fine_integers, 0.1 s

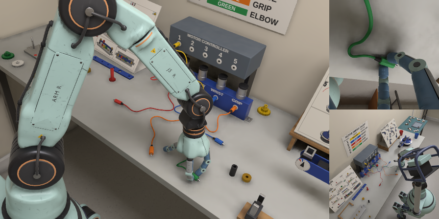R 286 -253 16, -3 -17 -98, -16 -97 17, 82, tips 0 -118 122, 13 7 148, -13 6 148. Base. Camera -253 -500 729, 63 44 -64, 62 -78 8
28631,-25279,1632,29581,-2473,-245,8212,0,-11780,12162,1312,665,14826,-1325,628,14813,0,0,0

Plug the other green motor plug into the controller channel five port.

28623,-25264,1582,29586,-2476,-251,6555,0,-11729,12223,112,165,14426,-25,128,14313,-3,2,0
